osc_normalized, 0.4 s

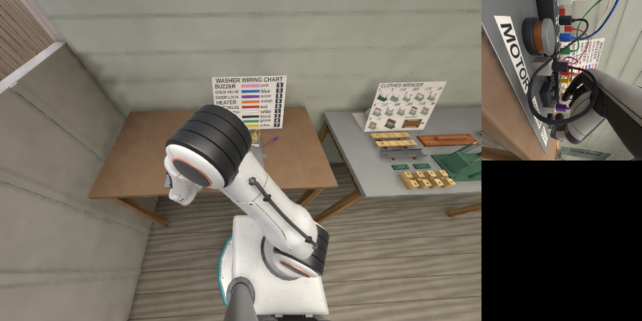R 429 196 49, 20 -79 -57, 98 13 16, 21, tips 24 36 154, 24 96 157, 9 61 105, -14 57 94, -30 55 85. Base. Head 0 56. Camera 11 158 751, 55 0 -83, 0 -100 0

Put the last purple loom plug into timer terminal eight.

[-0.037, 0.137, 0.205, -0.001, 0.001, 0.028, 0.68, 0.000, 0.000, 0.000, 0.000, 0.000, 0.000, 0.000, 0.000, 0.000, 0.000, 0.000, 0.000, 0.000, 0.000, 0.000, 0.000, 0.000, 0.000, 0.000, 0.000]
